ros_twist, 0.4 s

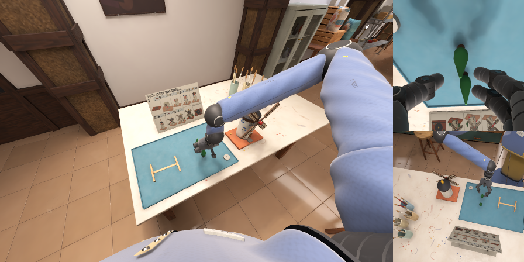R 606 -79 118, 42 9 -90, -21 98 0, 44, tips 0 -34 177, 15 33 178, -15 33 178. Base. Head -3 47. Camera 137 -8 778, 68 -3 -74, -5 -100 0

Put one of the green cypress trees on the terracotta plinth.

twist: {linear: {x: -0.001, y: 0.001, z: -0.041}, angular: {x: 0.00, y: 0.00, z: 0.00}}
gripper: {position: 0.044}
thumb: {thumb_x: 0.000, thumb_y: 0.000, thumb_z: 0.000}
index: {index_x: 0.000, index_y: 0.000, index_z: 0.000}
middle: {middle_x: 0.000, middle_y: 0.000, middle_z: 0.000}
cmd_vel: {linear: {x: 0.000, y: 0.000}, angular: {z: 0.002}}
head: {pan: 0.00, tilt: 0.00}
